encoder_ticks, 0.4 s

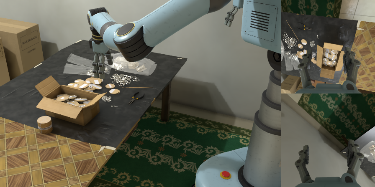R joints 52 0 64 0 -108 0, 627 -241 709, 0 0 -100, 0 100 0, 104. L joints 6 60 91 65 -84 50, 418 538 669, 9 -9 -99, -75 65 -13, 89. Torso joints 285. Camera -774 849 1269, 81 -32 -50, -36 -93 1
2644,2048,2773,2047,816,2048,104,2120,2728,3085,2784,1094,2615,89,285

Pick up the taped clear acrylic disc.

2644,2048,2772,2048,816,2048,104,2284,2632,2946,2698,1037,2813,84,285
